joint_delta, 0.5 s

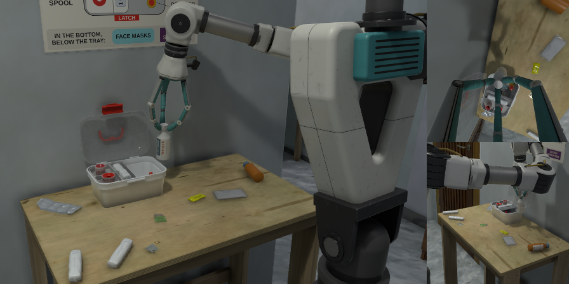R joints 88 19 -71 81 -109 94 75, 635 44 178, 18 9 -98, -94 29 -15, 17, tips 0 -14 198, 15 8 199, -11 7 199. Torso joints 250. Base. Camera -397 578 558, 78 -53 -35, -55 -83 3

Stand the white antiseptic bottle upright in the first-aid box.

R529383493384450537745485t500510497i486492495m514492494 B500500500
